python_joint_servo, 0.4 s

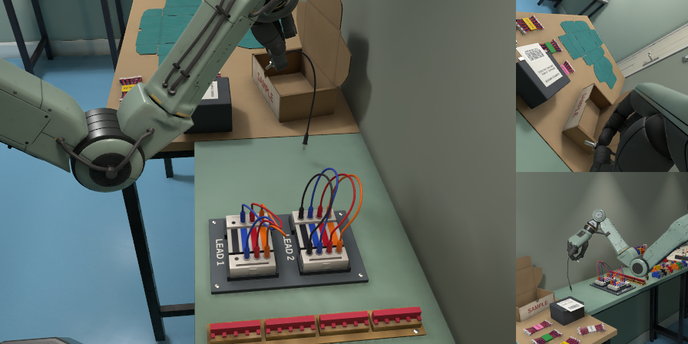R joints -15 38 103 39 -109 -62, 632 277 222, 33 9 -94, -9 99 6, 0, tips 23 45 128, 25 66 131, 8 53 78, -13 51 69. Torso joints 557. Base. Camera 516 -525 633, 8 77 -64, 100 -9 1
arm.servo_j([-0.262, 0.661, 1.804, 0.674, -1.898, -1.088])
arm.gripper.move(0.000)
arm.move_thumb(0.023, 0.045, 0.128)
arm.move_index(0.025, 0.066, 0.131)
arm.move_middle(0.008, 0.053, 0.078)
arm.move_ring(-0.013, 0.051, 0.069)
torso.move(0.557)
base.move(0.000, 0.000, 0.000)

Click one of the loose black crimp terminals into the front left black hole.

arm.servo_j([-0.253, 0.531, 2.126, 0.654, -1.884, -1.219])
arm.move_thumb(0.024, 0.051, 0.125)
arm.move_index(0.026, 0.060, 0.128)
arm.move_middle(0.008, 0.054, 0.076)
arm.move_ring(-0.013, 0.051, 0.068)
